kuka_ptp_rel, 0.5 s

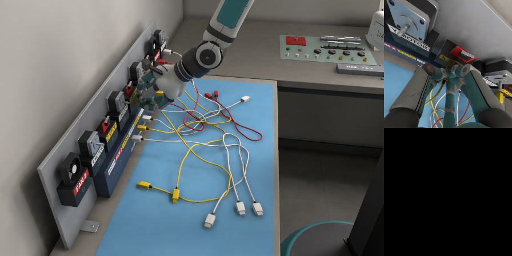R joints 13 57 99 11 -26 106, 746 -183 148, 72 -25 -64, -53 -80 -28, 5, tips 0 -8 142, 8 -2 142, 5 8 142, -3 14 144, -11 -9 144. Torso joints 896. Camera 723 708 688, -10 -80 -59, -99 14 -1

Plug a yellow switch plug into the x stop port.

PTP_REL {A1 0.04, A2 0.82, A3 -1.62, A4 0.27, A5 0.84, A6 -0.34}
GRIP(37.7)
SET_thumb({thumb_x 0.0, thumb_y 15.8, thumb_z -17.9})
SET_index({index_x -16.8, index_y 6.0, index_z -28.6})
SET_middle({middle_x -10.3, middle_y -15.1, middle_z -29.2})
SET_ring({ring_x 11.0, ring_y -14.5, ring_z -30.2})
SET_little({little_x 16.5, little_y 7.0, little_z -30.2})
